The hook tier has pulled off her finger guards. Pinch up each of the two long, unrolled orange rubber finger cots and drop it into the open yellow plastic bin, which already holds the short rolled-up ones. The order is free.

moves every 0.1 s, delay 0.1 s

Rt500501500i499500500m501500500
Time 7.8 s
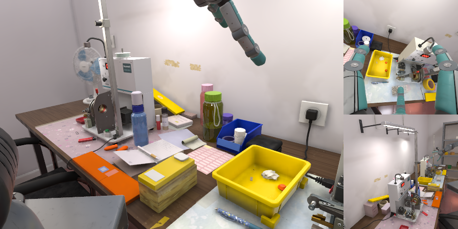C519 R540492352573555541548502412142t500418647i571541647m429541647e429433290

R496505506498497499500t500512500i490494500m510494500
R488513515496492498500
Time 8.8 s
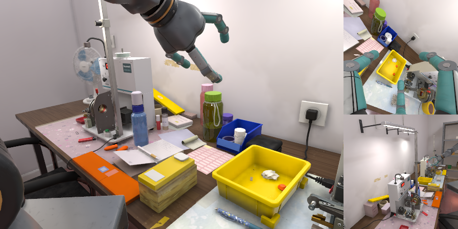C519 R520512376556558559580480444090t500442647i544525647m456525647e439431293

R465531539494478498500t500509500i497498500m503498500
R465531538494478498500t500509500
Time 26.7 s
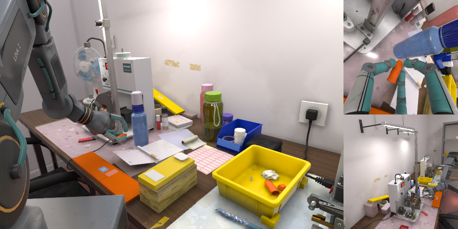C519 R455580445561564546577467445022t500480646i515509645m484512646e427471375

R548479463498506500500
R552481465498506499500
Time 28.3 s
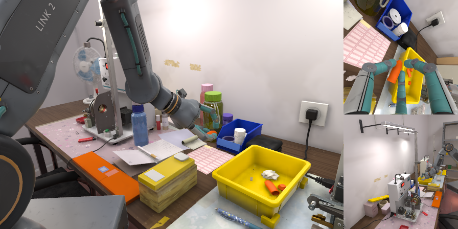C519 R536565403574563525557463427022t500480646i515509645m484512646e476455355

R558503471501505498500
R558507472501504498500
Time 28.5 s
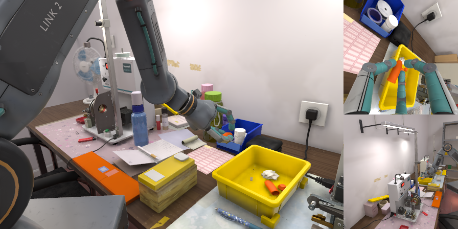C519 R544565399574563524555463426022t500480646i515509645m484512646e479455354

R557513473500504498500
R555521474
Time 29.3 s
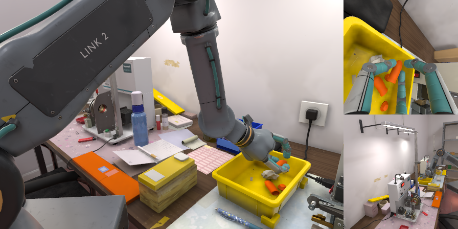C519 R578584386578559519549460423022t500480646i515509645m484512646e506475354

hold
hold
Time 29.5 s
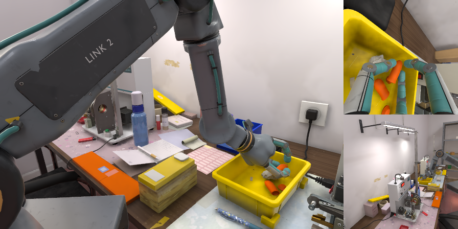C519 R578585386579559519549460423022t500480646i515509645m484512646e506476354

hold
hold
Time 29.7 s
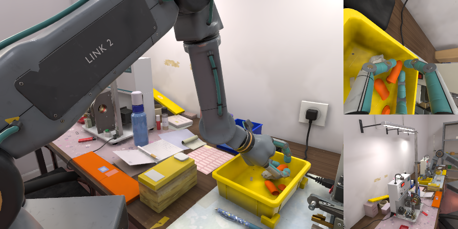C519 R578585386579559519549460423022t500480646i515509645m484512646e506476354

hold
R499499500
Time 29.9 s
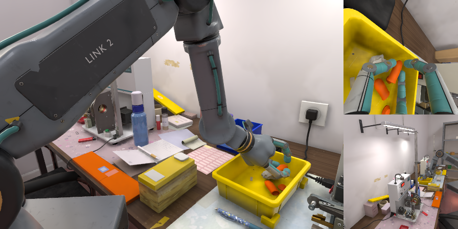C519 R578585386579559519549460423022t500480646i515509645m484512646e506476354

hold
hold
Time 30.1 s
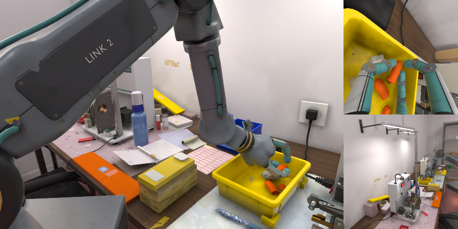C519 R578585386579559519549460423022t500480646i515509645m484512646e506476354

hold
Rm502499500
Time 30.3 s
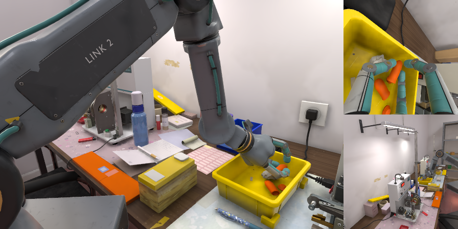C519 R578585386579559519549460423022t500480646i515509645m484512646e506476354

R500496499t500501500m501500500
R500486499t500499500i501501500m499500500
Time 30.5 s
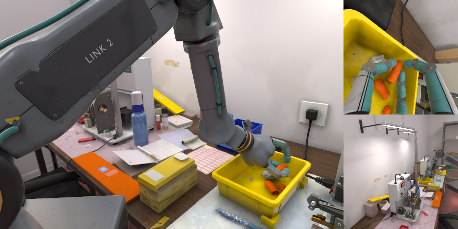C519 R578585386579559519549460423022t500480646i515509645m484512646e506476354

R499473499t500496500i503502500m497501499
R498458499t500494500i505503500m495502500
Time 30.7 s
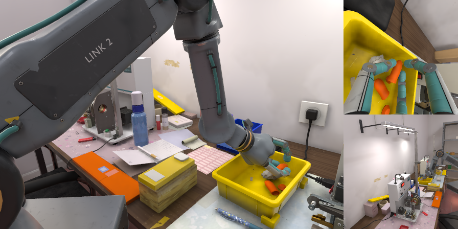C519 R578583386579559519549459423024t500479647i515509645m483513646e504473352

R496448498t500483500i516509501m484507500
R490443497t500482500i518510501m483508501
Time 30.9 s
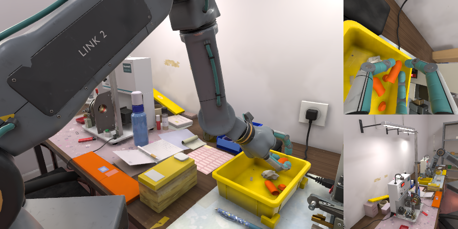C519 R577575386579559519549460423030t500475647i518511645m480514646e501466349

R485442496m486506500
R479445495i509505501m493503500
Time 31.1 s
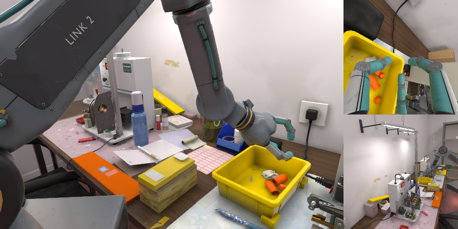C519 R575565386579559519549460423056t500462647i530517646m469519647e495458345

R476450493
R477461493
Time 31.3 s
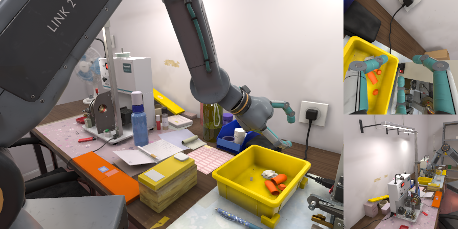C519 R572555385579559519549460423065t500459647i534520646m465521646e488452341

R481471494
R488483497
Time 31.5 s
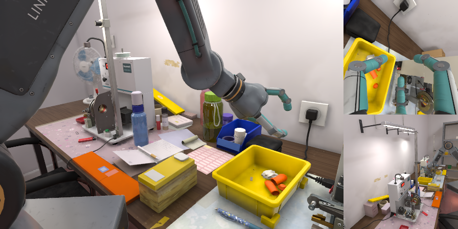C519 R568549384579559519549460423066t500459647i535520647m465521646e486449339

hold
hold
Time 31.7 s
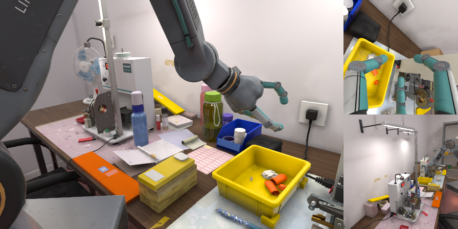C519 R566546383579559519549460423066t500459647i535521647m465521646e482447337

hold
hold
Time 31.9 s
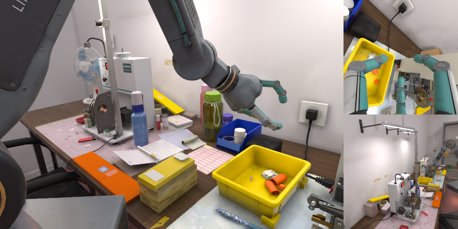C519 R565545383579559519549460423066t500459647i535521647m465521646e482446336

hold
hold
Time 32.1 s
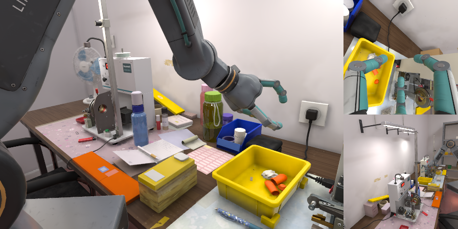C519 R565545383579559519549460423066t500459647i535521647m465521646e482447336

hold
hold
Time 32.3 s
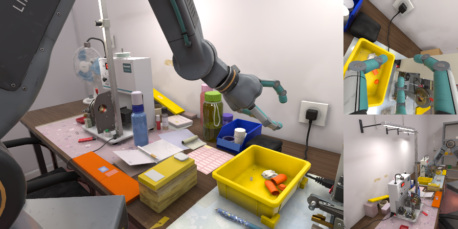C519 R565545383579559519549460423066t500459647i535521647m465521646e482447336

hold
hold
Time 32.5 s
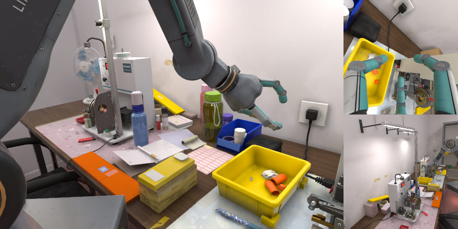C519 R565545383579559519549460423066t500459647i535521647m465521646e482447336

hold
hold
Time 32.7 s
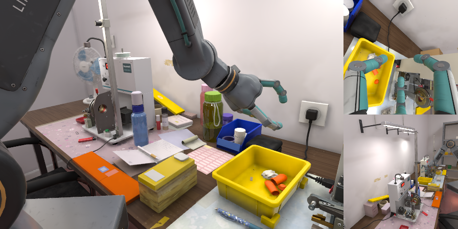C519 R565545383579559519549460423066t500459647i535521647m465521646e482447336

hold
hold
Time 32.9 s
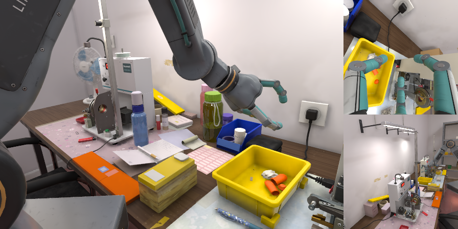C519 R565545383579559519549460423066t500459647i535521647m465521646e482447336

hold
hold
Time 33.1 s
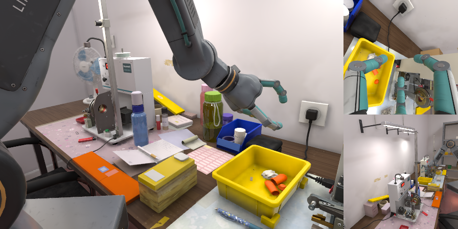C519 R565545383579559519549460423066t500459647i535521647m465521646e482447336

done
